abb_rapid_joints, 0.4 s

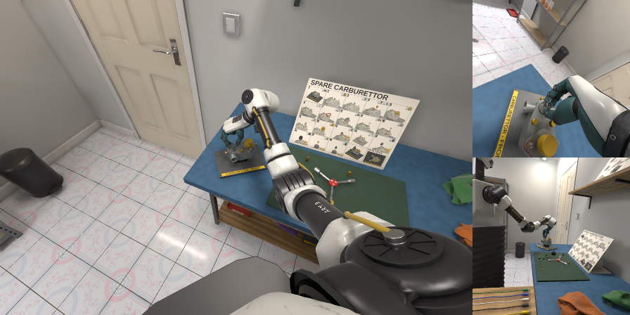R joints 40 18 72 50 -93 -57, 578 -267 122, 2 4 -100, 51 86 5, 10, tips 15 33 125, 24 58 126, 6 58 125, -10 41 61, -21 40 55. Torso joints 395. Base. Head -26 49. Camera 69 -38 694, 58 -28 -76, -43 -90 0
MoveAbsJ [39.7,17.7,72.3,50.3,-92.5,-57.3], vmax, fine, tool0;
g_MoveTo 9.9;
Set_thumb [15.5,33.1,124.6];
Set_index [24.0,57.9,125.7];
Set_middle [6.3,58.1,125.4];
Set_ring [-10.0,41.2,61.2];
Set_little [-21.4,40.2,55.0];
Set_torso [394.9];
Set_base [0.0,0.0,0.0];
Set_head [-25.7,48.8];

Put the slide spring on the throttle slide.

MoveAbsJ [39.7,17.6,71.7,50.2,-92.1,-57.8], vmax, fine, tool0;
g_MoveTo 0.0;
Set_thumb [15.2,38.3,123.0];
Set_index [23.8,55.8,125.1];
Set_middle [6.2,55.9,124.5];
Set_ring [-10.1,41.4,61.0];
Set_little [-21.1,40.2,54.9];
Set_head [-25.6,48.7];
